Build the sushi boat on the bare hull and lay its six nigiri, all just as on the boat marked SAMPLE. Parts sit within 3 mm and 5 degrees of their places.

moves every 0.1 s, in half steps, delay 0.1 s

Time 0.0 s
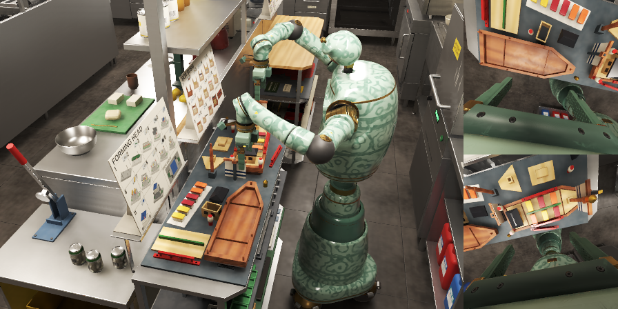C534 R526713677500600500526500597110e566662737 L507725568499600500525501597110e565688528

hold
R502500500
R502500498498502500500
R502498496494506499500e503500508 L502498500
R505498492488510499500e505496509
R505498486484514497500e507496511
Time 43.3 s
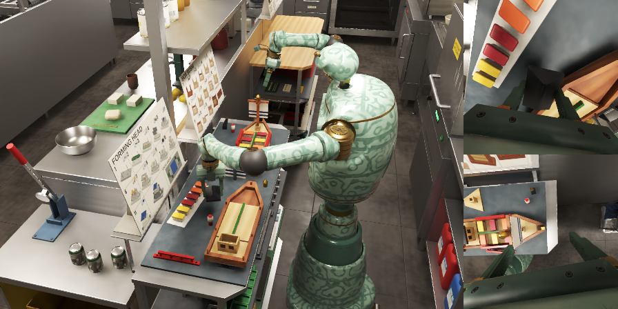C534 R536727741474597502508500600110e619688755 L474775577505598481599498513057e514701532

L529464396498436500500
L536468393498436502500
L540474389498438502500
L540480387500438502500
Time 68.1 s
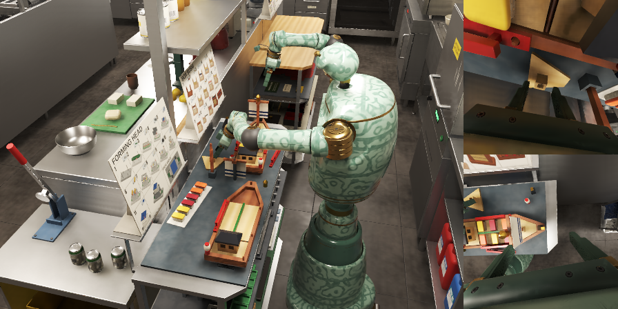C534 R536727741474597502508500600110e619688755 L473784664451586509482500402045e515718591

L482530502
L486526503
L492518501
L496508500
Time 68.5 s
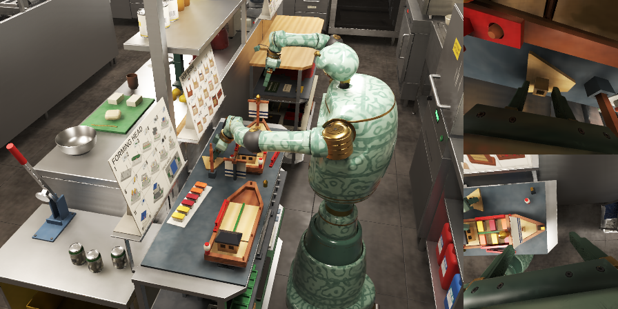C534 R536727741474597502508500600110e619688755 L469790664451587509482500402045e517721593

hold
hold
hold
L500498498500500500460
L500498498500500500460
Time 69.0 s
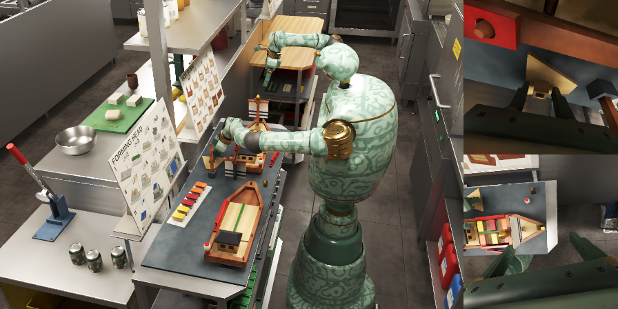C534 R536727741474597502508500600110e619688755 L469791664451587509482500402045e518722594

L500498500500500500462
hold
hold
hold
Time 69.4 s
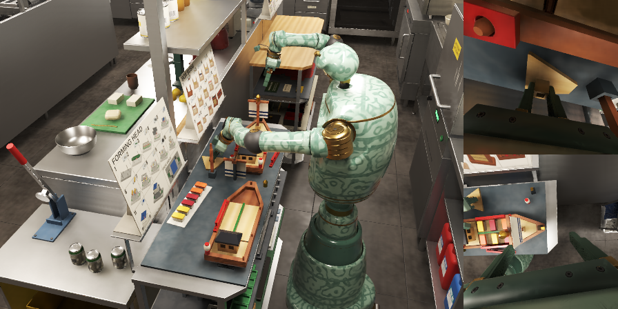C534 R536727741474597502508500600110e619688755 L468791664451587509482500402024e518722594

L502490498502496498500
L504472500505490494500
L508448501509476491500
L518428504512460483500
L528416501514450479500e493446509
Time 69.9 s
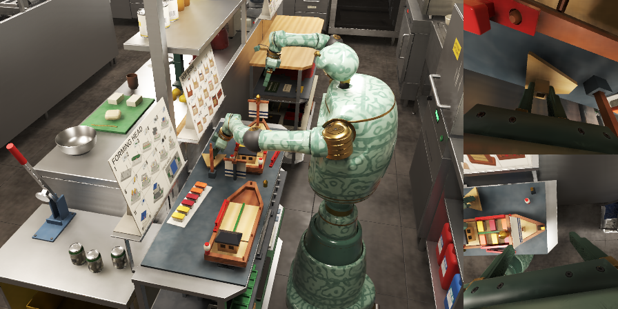C534 R536727741474597502508500600110e619688755 L469785665453588508491504400024e517719593

L536412497514442477500
L539416487512438477500
L542426480510436479500
L541438470506434478500
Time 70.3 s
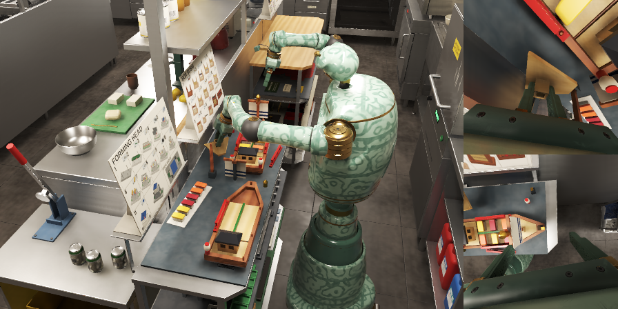C534 R536727741474597502508500600110e619688755 L477765663467595501538514409024e515705593

L542446460504432478500
L541458451504434482500
L539466443502434482500
L540474437500434482500e490456455
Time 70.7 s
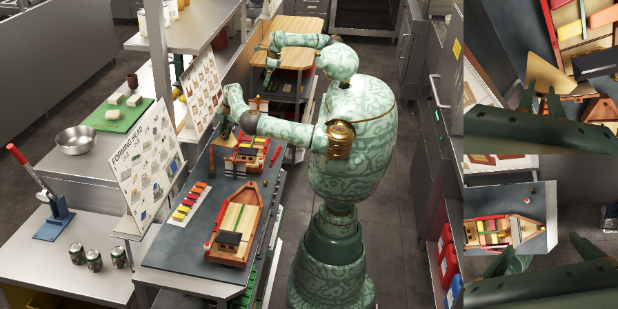C534 R536727741474597502508500600110e619688755 L486755655482598493579510439024e513696587

L538482431499434484500e491454449
L535490425497432484500
L533498419495432484500
L534506415493434483500
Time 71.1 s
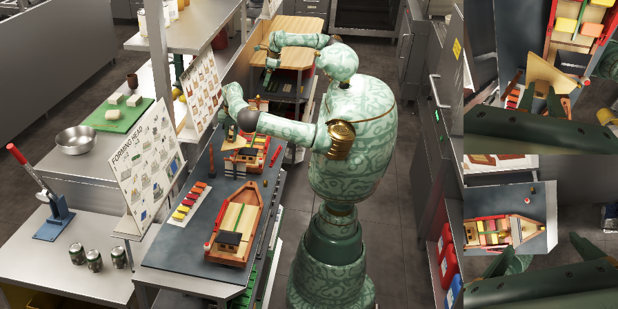C534 R536727741474597502508500600110e619688755 L494751640498599488599500484024e511687574

L532512411491434483500
L530518406489432483500
L529522404489434485500
L527528400487434485500
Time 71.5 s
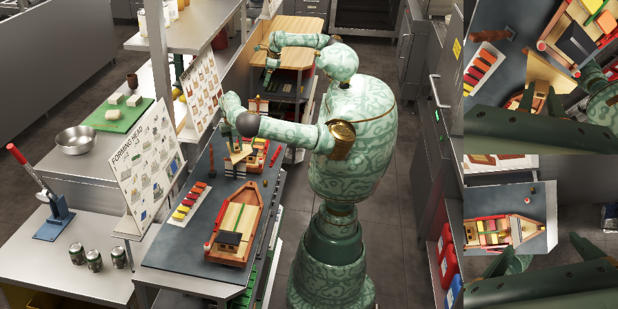C534 R536727741474597502508500600110e619688755 L500755621516598487594490533024e510684557

L525532400483436484500
L523538400481434484500
L521542401479434484500e510522429
L518542409477438484500e512534433
